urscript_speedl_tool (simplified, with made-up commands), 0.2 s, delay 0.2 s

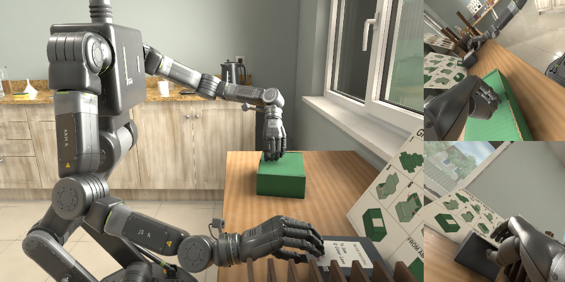R 181 380 488, 89 44 -10, 44 -90 -5, 25, tips 15 27 124, 21 67 125, 4 67 126, -13 68 122, -28 70 109. L 190 368 981, -1 100 -5, 15 5 99, 0, tips 14 -49 119, 23 -49 125, 3 -48 124, -12 -51 122, -28 -53 109. Base. Camera 1216, -1 29 96, 100 3 0

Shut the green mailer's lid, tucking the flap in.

right: speedl(in_tool([0.000, 0.000, 0.000, 0.00, 0.00, 0.00]), a=5)
right: rq_move(189)
right: set_thumb([0.000, 0.000, 0.000])
right: set_index([0.000, 0.000, 0.000])
right: set_middle([0.000, 0.000, 0.000])
right: set_ring([0.000, 0.000, 0.000])
right: set_little([0.000, 0.000, 0.000])
left: speedl(in_tool([0.002, -0.003, -0.045, 0.00, 0.00, 0.00]), a=5)
left: rq_move(255)
left: set_thumb([-0.004, 0.004, -0.007])
left: set_index([0.003, -0.005, 0.002])
left: set_middle([0.000, 0.000, 0.000])
left: set_ring([0.000, 0.000, 0.000])
left: set_little([0.000, 0.000, 0.000])
set_base([0.000, 0.000, 0.00])
